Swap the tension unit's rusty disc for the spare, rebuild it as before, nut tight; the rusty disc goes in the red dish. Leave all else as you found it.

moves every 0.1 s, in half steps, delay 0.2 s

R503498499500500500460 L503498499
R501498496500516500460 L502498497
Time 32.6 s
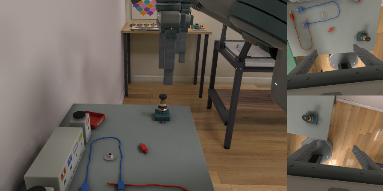C522 R540568512500600500497500600128e572514589 L518557424500600500497500600128e549503347

R498500492500540500460 L504498493
R495502485500576500460 L506498487
R493506478500606500461e490478482 L509500482
R490508472500628500500e488470475 L511498476
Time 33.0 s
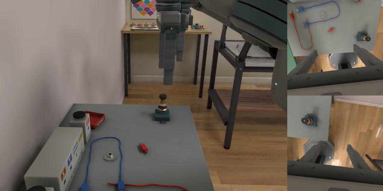C522 R539568511500600500517500599056e572514588 L518557424500600500497500600128e549503346

R488510464500636500500e484464470 L514498471
R482512457500640500500e476466463 L516498465
R480514451500640500500e472464455 L516498460
R476516446500640500500e467464448 L517498456
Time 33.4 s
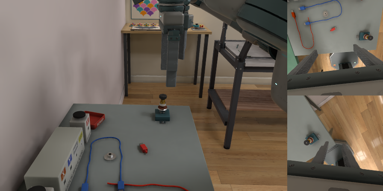C522 R537570506500600500581500559047e570508584 L520557420500600500497500600128e551504342

R474518440500640500500e465464444 L518498454
R473518439501640503500e464464441 L522498452
R474520438501640503500e465464437 L522498452
R474518438501640503500e469462434 L523498450
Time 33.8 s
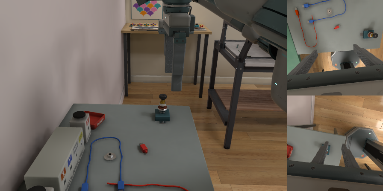C522 R532574496501600500598499480047e564501575 L523557412500600500497500600128e555505335

R474520438499640502500e471462431 L521498449
R473520439499640502500e472462429 L521498449
R472522441499640502500e473464428 L520498451
R474526445500640500500e476464427 L521498454
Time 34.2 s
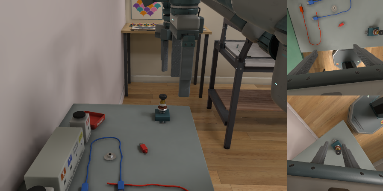C522 R527577486500600500551500414047e559494563 L526557403500600500497500600128e560506327

R478530450500640500500e480466428 L520500455
R482532457500640500500e485468431 L519500460
R486532467499640502500e491468437 L517498463
R491530477501640503500e497466443 L515498469
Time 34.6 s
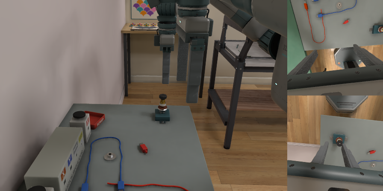C522 R523582477501600500471500404047e556488550 L529557396500600500497500600128e564508321

R494528487501640503500e502464446 L512498474
R497522493500626500500e500482464 L510498480
R499516497500606500500e496496481 L507498486
R502510501500572500500e495504492
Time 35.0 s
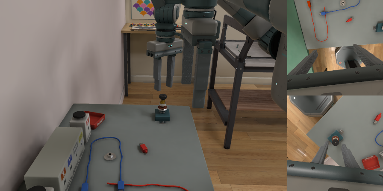C522 R521588473500600500411500455047e556482541 L531557390500600500497500600128e568509317

R502504501500540500500 L503498499
hold
hold
hold
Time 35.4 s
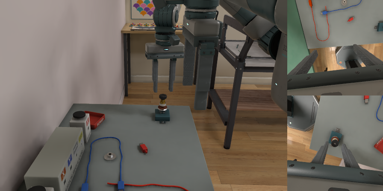C522 R521589473500600500401500486047e556482540 L531557389500600500497500600128e568509316

hold
hold
R503498502 L503496502
R505496503
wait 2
L503498502
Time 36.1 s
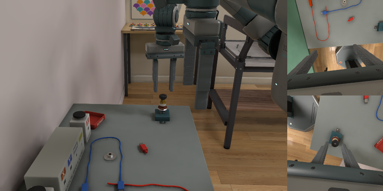C522 R521589473500600500401500486047e556482541 L531557389500600500497500600128e568509316

hold
R502500501
R502506501
R500514500
R500524500499500502500
R500530500
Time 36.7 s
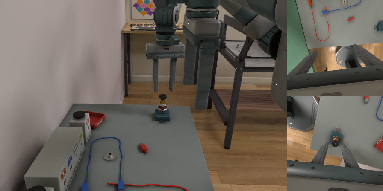C522 R521590473500600500401500486047e556482540 L532557390500600500497500600128e568509316

R503532499
R503530499
R504520501
R502510501
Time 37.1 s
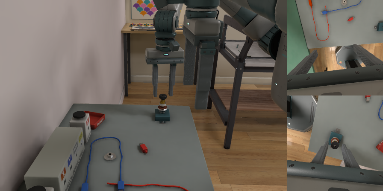C522 R521595473500600500401500486047e554484539 L532557390500600500497500600128e568509316

hold
R502498501500500500470
R502498501
hold
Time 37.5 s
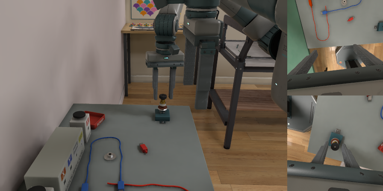C522 R521597473500600500401500486045e553485539 L532557390500600500497500600128e568509316

hold
hold
R502498501500472500500
R502498501500428500500
R502498501500390500500
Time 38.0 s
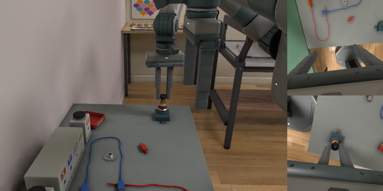C522 R521597473500600500401500484027e553485539 L532557390500600500497500600128e568509316

R502498501500372500500
R502498501500366500500e481546528
R502498501500366500500
R502498501500366500500
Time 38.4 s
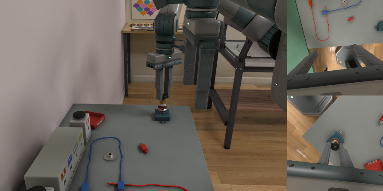C522 R521597473500600500435500424027e550493545 L531557390500600500497500600128e568509316

R502498501500366500500
R502498501498364499500e485542519
R502498501498364499500
R500498500498364499500
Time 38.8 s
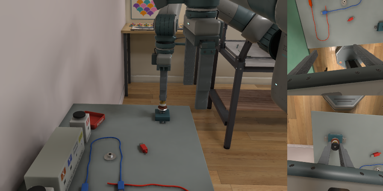C522 R521597473500600500509500400027e548500549 L532557390500600500497500600128e568509316

R500498500498366499500e487538513
R500498500498366499500
R503498499498366499500
R503498499498366499500e489536510
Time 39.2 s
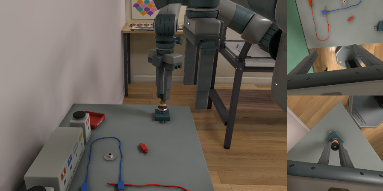C522 R521597473500600500577500437027e546505551 L532557390500600500497500600128e568509316

R503498499498366499500
R503498499498364499500
R503498499498364499500e490534505
R503498499500364500500
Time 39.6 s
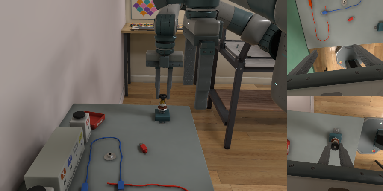C522 R521597473500600500599500511027e544511553 L531557390500600500497500600128e568509316

R503498499500366500500
R503498499500366500500e492526502
R503498499501366498500
R503498499500364500500
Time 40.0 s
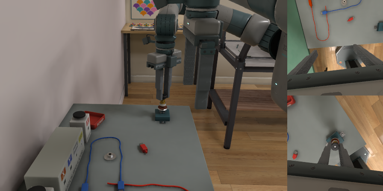C522 R521596473500600500561500579027e543516554 L531557390500600500497500600128e568509316

R503498499500364500500e493526503
R503498499500364500500
R503498499500366500500
R503498499500366500500e494522501
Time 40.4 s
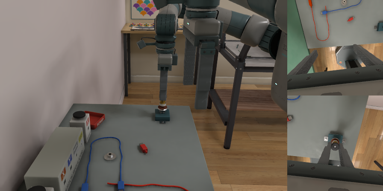C522 R521596473499600500486500599027e542520555 L531557390500600500497500600128e568509316

R502498501500366500500
R502498501500392500500
R502498501500436500500
hold
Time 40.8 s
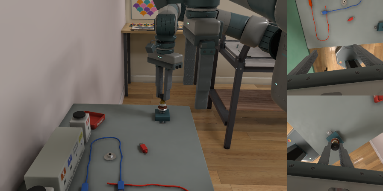C522 R521596473500600500421500561027e541523556 L532557390500600500497500600128e568509316

R502498501500494500500
hold
hold
R502498501500508500510
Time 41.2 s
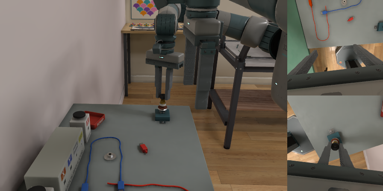C522 R521596473500600500414500552027e541524556 L532557390500600500497500600128e568509316

R502498501500546500500
R502498501500590500500e502484494
R503498499500624500500
R503498499500636500500
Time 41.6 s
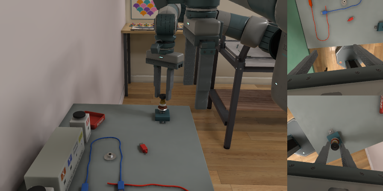C522 R521596473500600500428500569037e541523556 L531557390500600500497500600128e568509316

R503498502500638500500e504476493
R503498502501640498500
R502498501500640500500
R502498501500640500500e503478492
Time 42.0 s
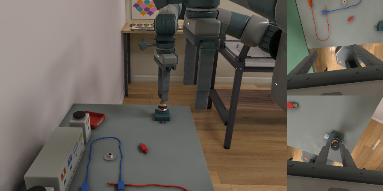C522 R521596473500600500500500600037e542519555 L532557390500600500497500600128e568509316

R502498501500640500500
R502498501500640500500
R503498499500638500500e505474492
R503498499500638500500
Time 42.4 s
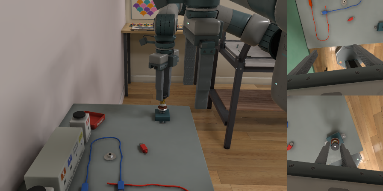C522 R521596473500600500574499567037e543515554 L532557390500600500497500600128e568509316

R502496501500638500500
R502498501500640500500e507472490
R502498501500640500500
R502498501500640500500
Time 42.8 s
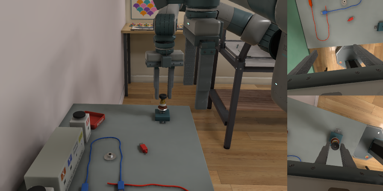C522 R521596473501600500600499492037e544510553 L532557390500600500497500600128e568509316

R503498499500640500500e509468487
R503498502500638500500
R502498501502638501500
R502498501502638501500e509464482
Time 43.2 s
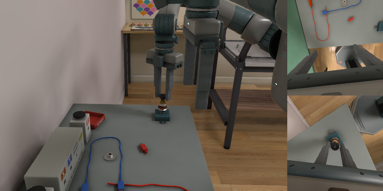C522 R521596473501600500561499421037e546504551 L532557390500600500497500600128e568509316

R502498501500640500500
R502498501500640500500
R502498501500640500500e512460474
R502498501500638500500
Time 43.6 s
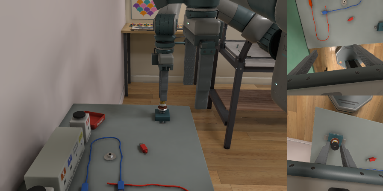C522 R521596473500600499483499401037e548498548 L532557390500600500497500600128e568509316

R500498500502640501500
R503498499500640500500
R503498499500640500500e515454459
R502498501500632500500
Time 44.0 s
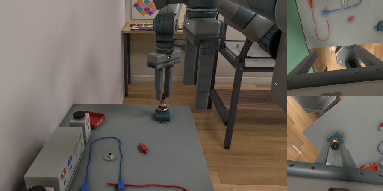C522 R521596473500600500416500446037e551490543 L532557390500600500497500600128e568509316

R502498501500592500500
R502498501500548500500
hold
hold
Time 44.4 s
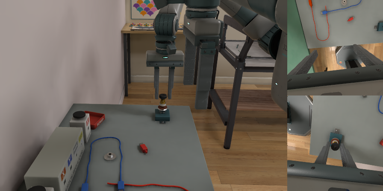C522 R521596473500600500400500503037e553484538 L532557389500600500497500600128e568509316

R502498501500500500500
R502498501500492500480
R502498501500454500500
R503500502500410500500
R502500501500376500500
